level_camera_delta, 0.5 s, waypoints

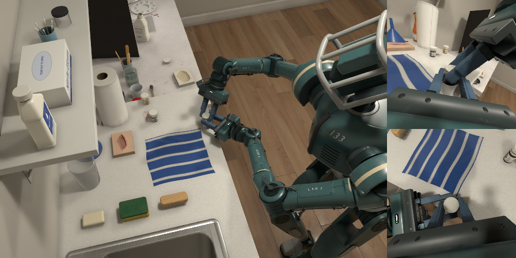R -25 1134 1079, -34 85 -40, -75 1 66, 32. L -22 1147 1075, -78 10 62, 62 1 78, 35. Camera 1196, -5 74 67, 100 7 0

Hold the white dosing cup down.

R499473500499500501468 L499511500498500497500
